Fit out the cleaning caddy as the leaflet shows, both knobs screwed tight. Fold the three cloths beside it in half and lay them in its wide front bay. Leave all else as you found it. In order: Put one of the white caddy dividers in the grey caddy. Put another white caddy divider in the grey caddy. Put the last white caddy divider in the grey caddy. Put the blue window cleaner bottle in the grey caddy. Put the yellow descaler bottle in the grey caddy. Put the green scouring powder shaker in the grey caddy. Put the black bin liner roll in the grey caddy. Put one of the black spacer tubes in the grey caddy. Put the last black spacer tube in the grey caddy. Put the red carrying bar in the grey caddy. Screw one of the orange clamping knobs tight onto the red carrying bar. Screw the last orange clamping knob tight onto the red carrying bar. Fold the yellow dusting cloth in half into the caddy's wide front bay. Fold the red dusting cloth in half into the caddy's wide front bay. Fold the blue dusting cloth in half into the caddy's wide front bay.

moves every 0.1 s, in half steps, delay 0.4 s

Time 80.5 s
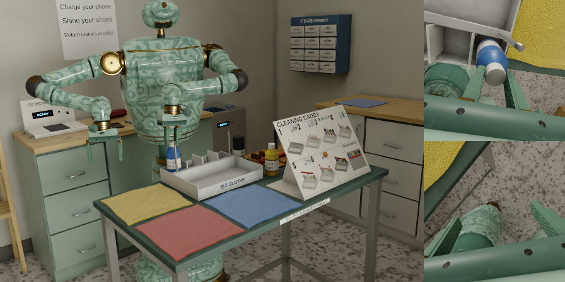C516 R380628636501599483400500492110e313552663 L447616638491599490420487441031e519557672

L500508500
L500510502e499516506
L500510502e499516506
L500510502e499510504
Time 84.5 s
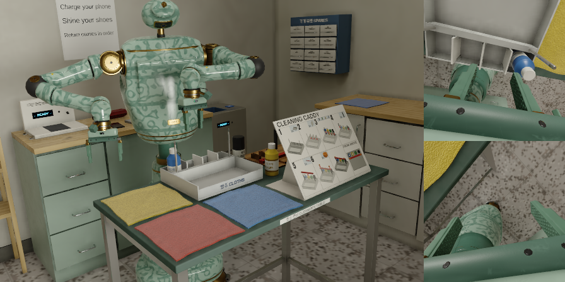C516 R380628636502599483400500492110e313552663 L473601646499600499420498440054e539544679

L592510501
L593510499
L591508499
L594508501
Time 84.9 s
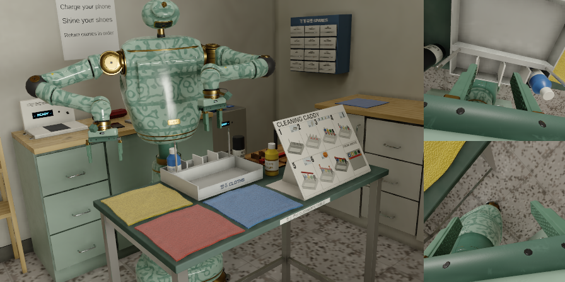C516 R380628636502599483400500492110e313552663 L493603647500600499420499440054e551546691

L592508501
L587508500
L584506501
L575506500
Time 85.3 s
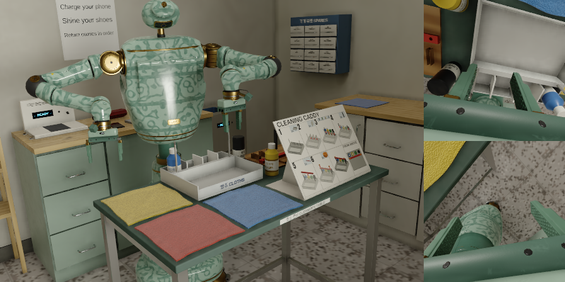C516 R380628636502599483400500492110e313552663 L512605647499600499420499440054e559547702

L567506502
L555506502
L547508499
L536512499
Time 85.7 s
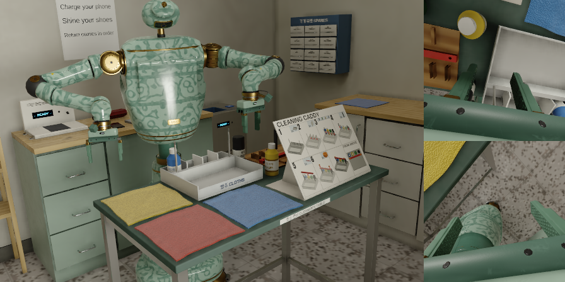C516 R380628636501599483400500492110e313552663 L531607646499600499420499440054e564548711

L529518501
L522524500
L516530501500500500500
L508536500
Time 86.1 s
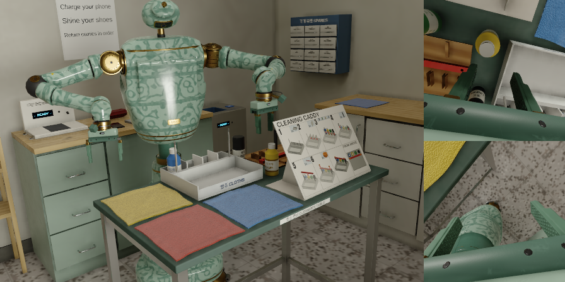C516 R380628636501599483400500492110e313552663 L543608646499600499420499440054e565548715

L502540500
L500538500
L500534500
L500524502
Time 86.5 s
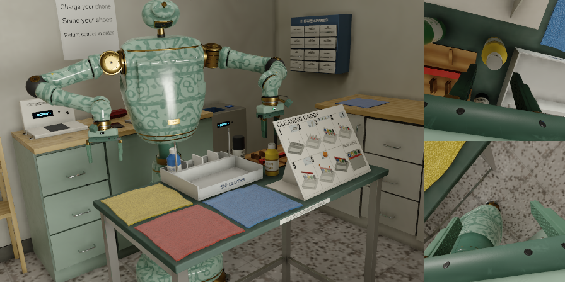C516 R380628636501599483400500492110e313552663 L549614646500600499420499440054e565551716

L500516502
hold
L498502500
hold
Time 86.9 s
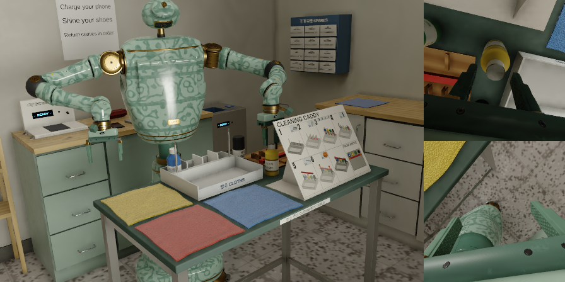C516 R380628636501599483400500492110e313552663 L549622646500600500420499440054e564554716

hold
L498498500502500500482
L498496498
hold
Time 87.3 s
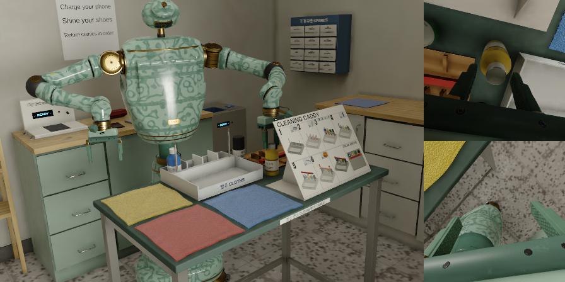C516 R380628636501599483400500492110e313552663 L549624646500600499420499440054e564555716

hold
hold
hold
hold
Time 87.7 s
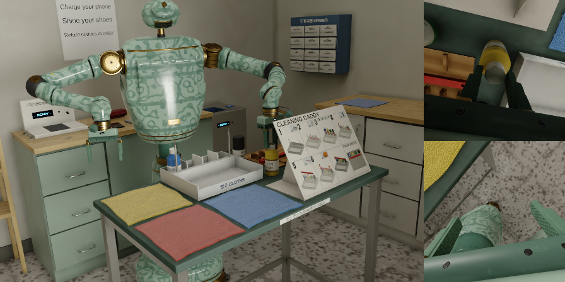C516 R380628636501599483400500492110e313552663 L548624645500600500420500440036e564555715

L500500500500500500464
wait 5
L498486502
L498470502
L500450500
L498438500
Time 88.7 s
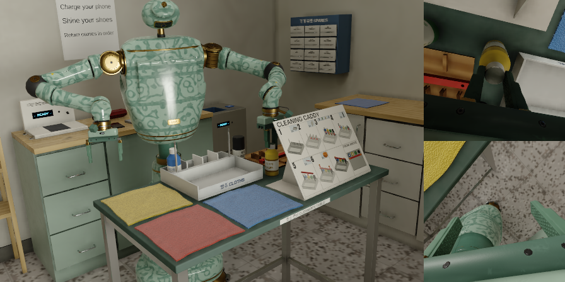C516 R380628636501599483400500492110e313552663 L549624645500600500420500440029e564555715

L500434500500498498500
L500436500
L496440499
L491450498
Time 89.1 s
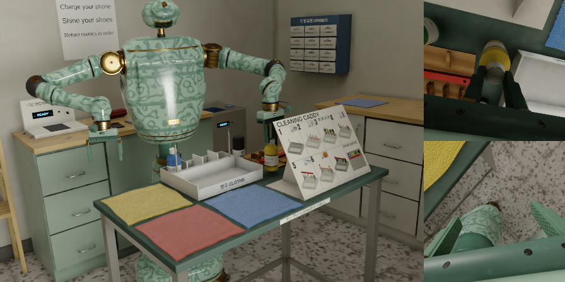C516 R380628636501599483400500492110e313552663 L548617646500600500420500440029e564553715

L485460497
L480468493
L472476491
L466480490
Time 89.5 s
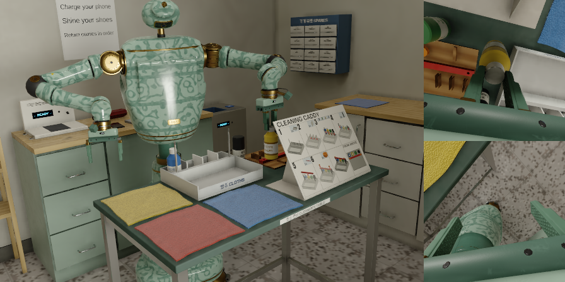C516 R380628636501599483400500492110e313552663 L548604645501600500420501440029e566547716

L455488488
L444492484498500500500
L432496482
L423498478
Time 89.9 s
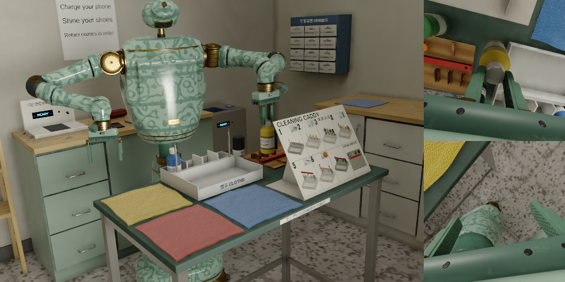C516 R380628636501599483400500492110e313552663 L543598644501600500420501440029e565544713

L414498475
L412498474e468506447
L412498478
L413498482
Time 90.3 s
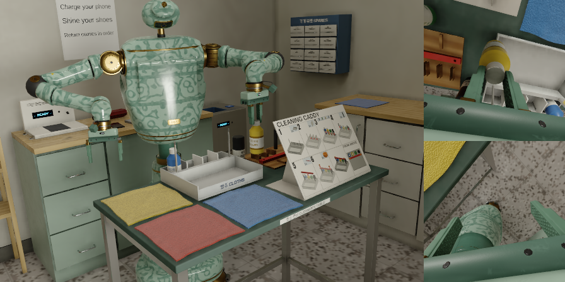C516 R380628636501599483400500492110e313552663 L531597641501600500420501440029e563543707

L417496489
L418498497
L418498505
L417498514
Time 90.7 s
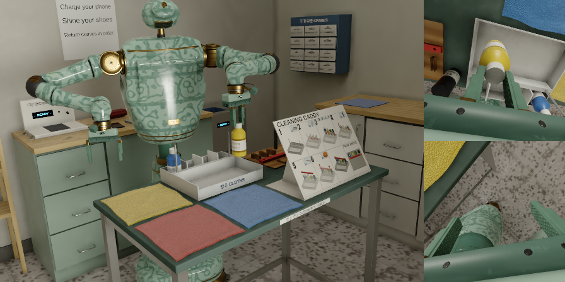C516 R380628636501599483400500492110e313552663 L512598636501600500420501440029e556543696

L419498523
L420498531
L425498532e469500473
L429498532
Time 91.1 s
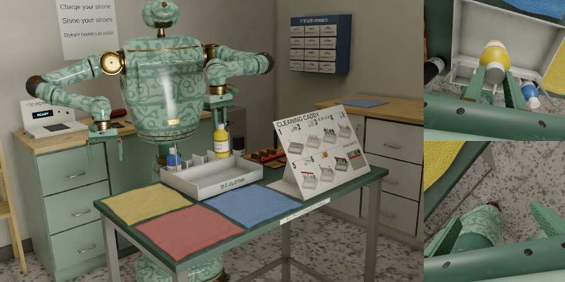C516 R380628636501599483400500492110e313552663 L495598636501600500420501440029e548542687

L436498528
L444498525
L453498523
L461500520
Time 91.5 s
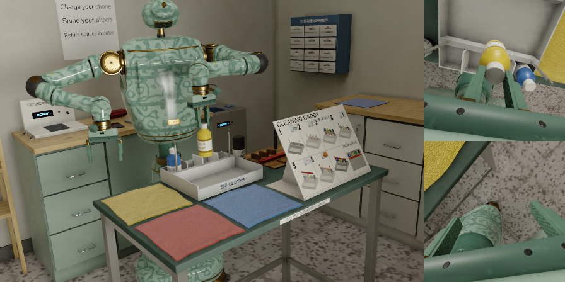C516 R380628636501599483400500492110e313552663 L478598642501600500420501440029e541541681

L472502513
L479506508
L489512506
L494516503
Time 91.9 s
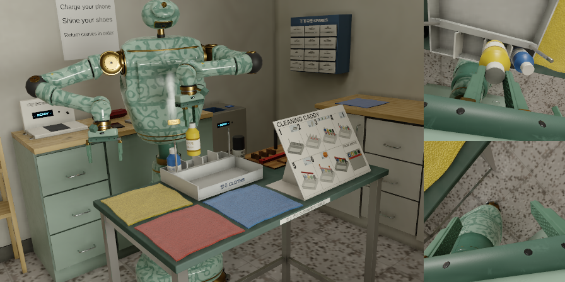C516 R380628636501599483400500492110e313552663 L467598648501600500420501440029e534539676

L498516502
L500512502
hold
hold
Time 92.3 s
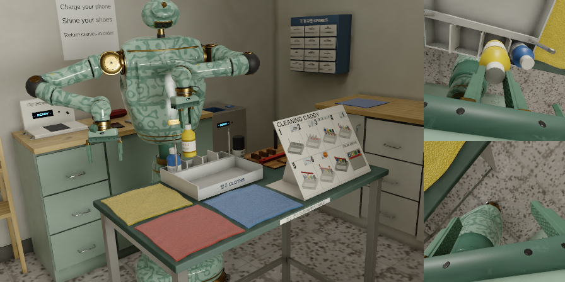C516 R380628636501599483400500492110e313552663 L464600649501600500420501440029e531540674

hold
L500498500
hold
L500500500
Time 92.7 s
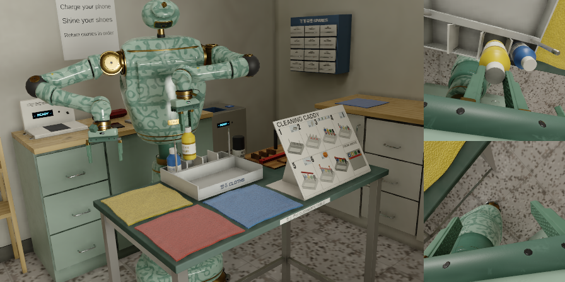C516 R380628636501599483400500492110e313552663 L464602649501600500420501440029e531542674

L500502500
L500506502
L500508502
L500510502
L500510500e498520502
L500510500e498518502
L500510500e500510502
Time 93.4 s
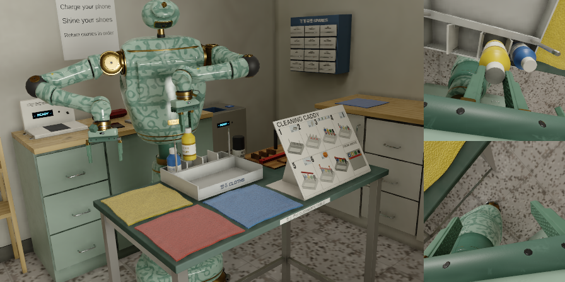C516 R380628636501599483400500492110e313552663 L464603649501600500420501440029e531543674

L500508502
L500508502
L500510502
L500510500
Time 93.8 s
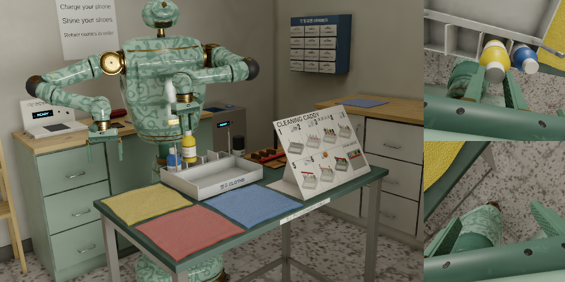C516 R380628636501599483400500492110e313552663 L464606649501600500420501440029e531546675

L500510500
L498508500
L500508502
L500508502
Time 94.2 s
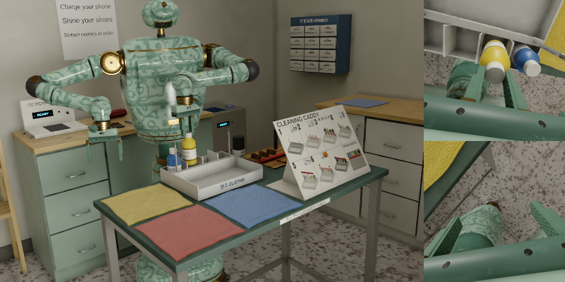C516 R380628636501599483400500492110e313552663 L464608649501600500420501440029e531548675

L500510502
L500510500
L500510500
L500510500
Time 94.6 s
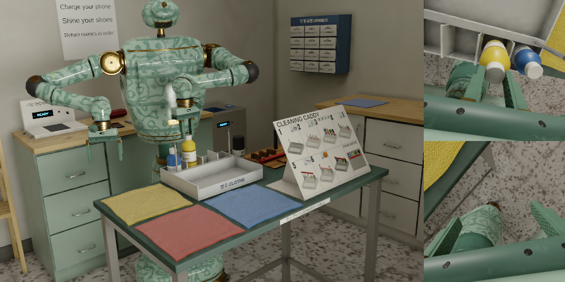C516 R380628636501599483400500492110e313552663 L464611649501600500420501440029e531549675

L500510502
L500508502
L500508502
L500510500
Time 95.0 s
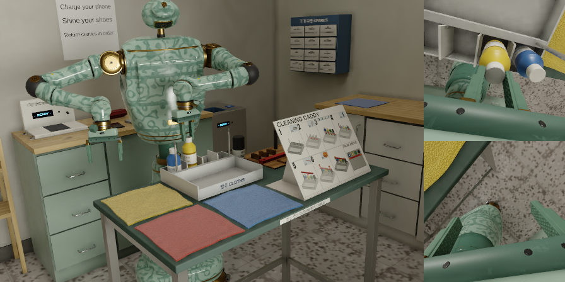C516 R380628636501599483400500492110e313552663 L464613649501600500420501440029e531551675

L500510500
L500508500
L500508502
L498510502
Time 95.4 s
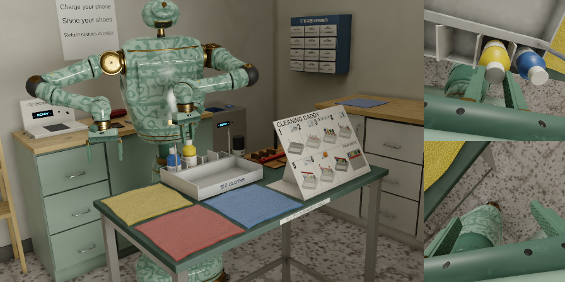C516 R380628636501599483400500492110e313552663 L464616649501600500420501440029e530553676

L500510500
L500510500
L500510502
L500508502
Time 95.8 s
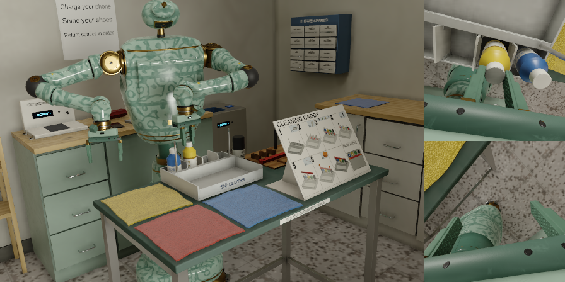C516 R380628636501599483400500492110e313552663 L464618649501600500420501440029e530554676

L500498502
hold
L500498500
hold
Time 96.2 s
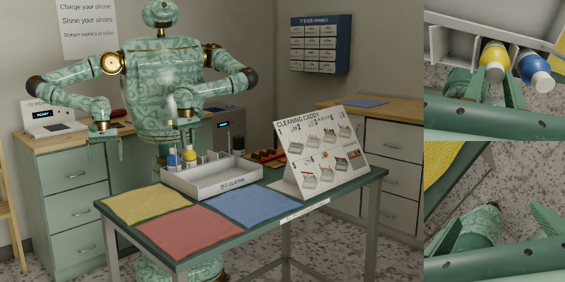C516 R380628636501599483400500492110e313552663 L464621649501600500420501440029e530556677

hold
hold
L500500500500500500525
hold
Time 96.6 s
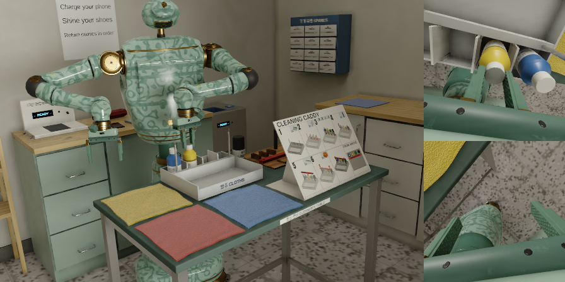C516 R380628636501599483400500492110e313552663 L464621649500600500420501440029e530556677

hold
hold
hold
hold
L500484502
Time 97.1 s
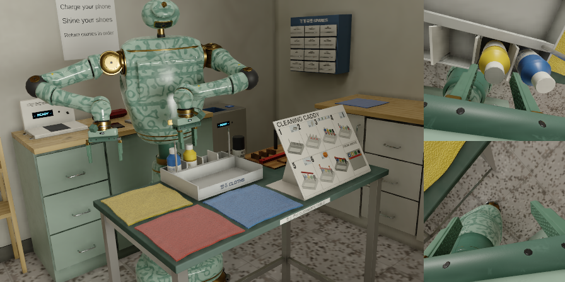C516 R380628636501599483400500492110e313552663 L464621649500600500420501440054e530556677

L500470502
L500462500498500500500
L500460500
L506464501500502500500
L512470500500502500516
L522478498
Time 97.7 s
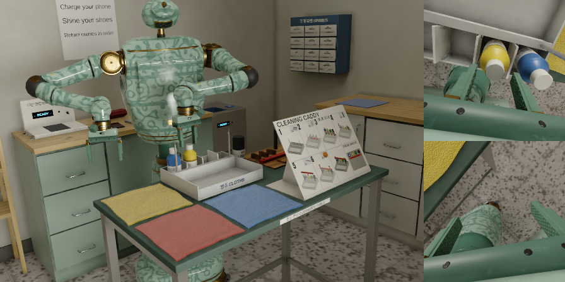C516 R380628636501599483400500492110e313552663 L464618649501600500420500440054e530554676

L529484494
L539490493
L551496490
L565498490e543506533
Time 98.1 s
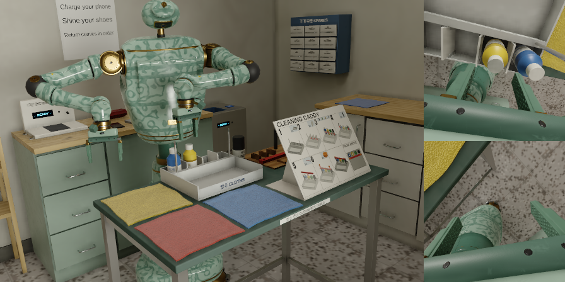C516 R380628636501599483400500492110e313552663 L465611649500600499420500441070e532548676

L577498488e546506538
L585500486e547506542
L589500485
L592500489
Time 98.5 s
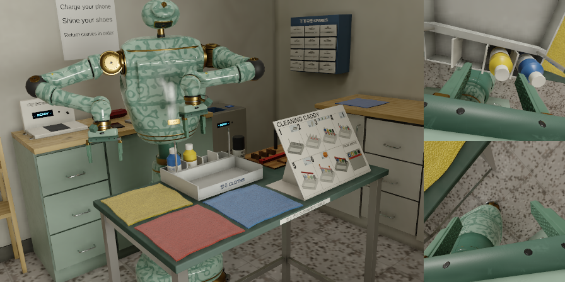C516 R380628636502599483400500492110e313552663 L473608647500600499420500441070e538547679

L592498493500500500515
L593500499
L595504507
L593504517
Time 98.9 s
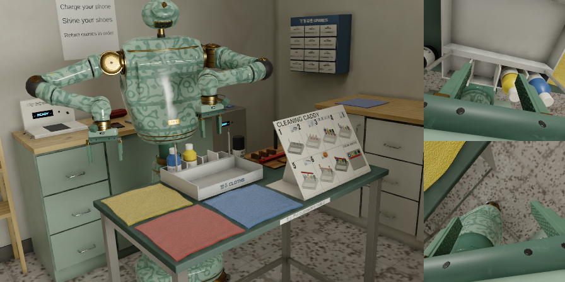C516 R380628636501599483400500492110e313552663 L490608644500600499420499441070e548548688

L588504524
L585504531
L587504532
L588504534
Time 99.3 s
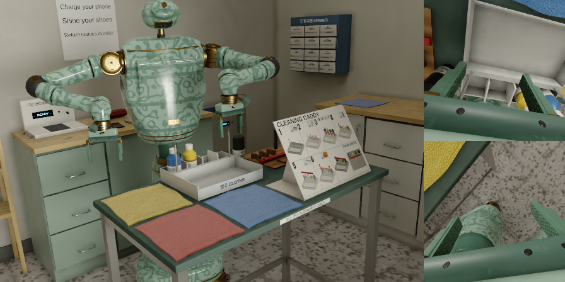C516 R380628636502599483400500492110e313552663 L510609643499600499419499441085e557548699

L588506534
L586506533
L587506532
L586504533
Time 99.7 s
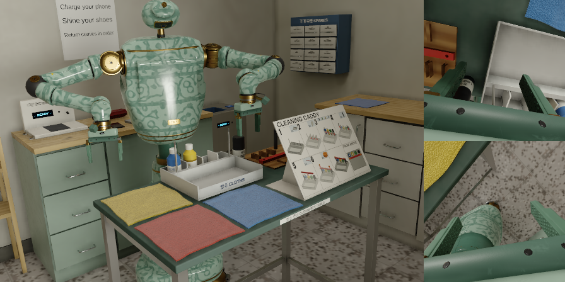C516 R380628636502599483400500492110e313552663 L529610648499600499419499441085e564548712

L582504534
L582504534502500498500
L581504532
L575504529
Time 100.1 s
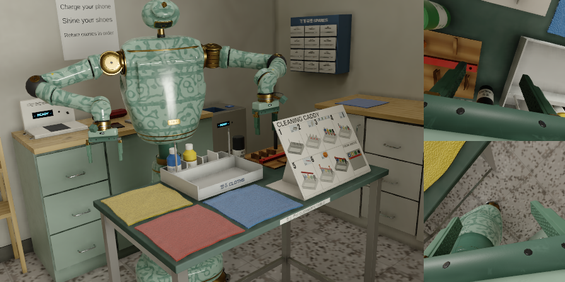C516 R380628636501599483400500492110e313552663 L547611655499600499419499441085e569547725

L566504526500498500500
L557504522
L551504521
L540508517
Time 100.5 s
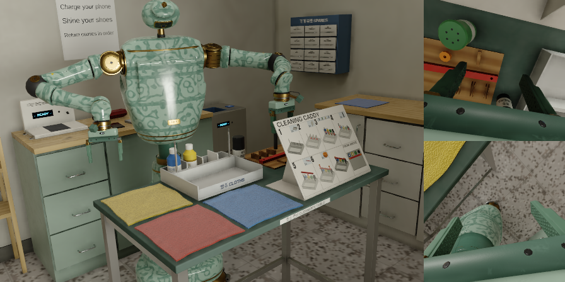C516 R380628636501599483400500492110e313552663 L565612661500600499419500441085e570546733

L531514513
L524520510
L518524507
L509534504
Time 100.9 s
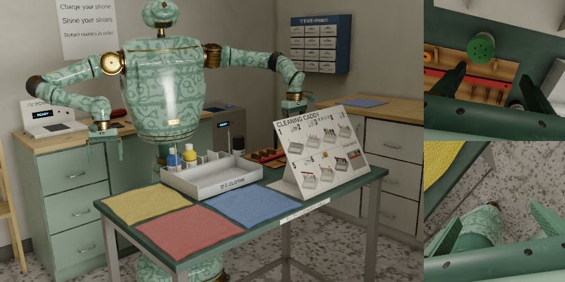C516 R380628636501599483400500492110e313552663 L578613666500600499420499440085e571546738

L504542501
L502546502
L502546500
L500540500
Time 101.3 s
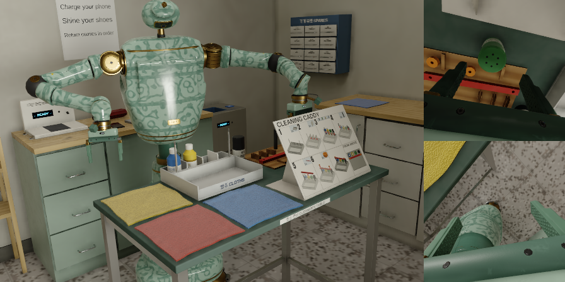C516 R380628636501599483400500492110e313552663 L583617668500600499420499440085e571547738

L500532500
L498524500
L500514500
L500506500
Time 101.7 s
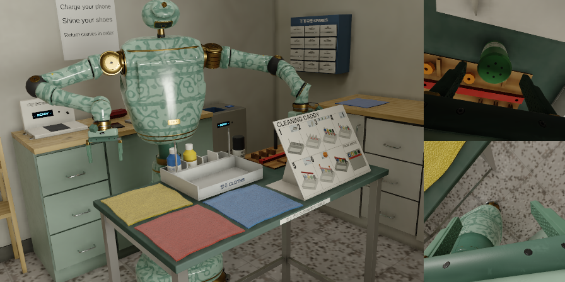C516 R380628636501599483400500492110e313552663 L584627668500600500420500440085e570550736

hold
hold
hold
L500500502500500500493
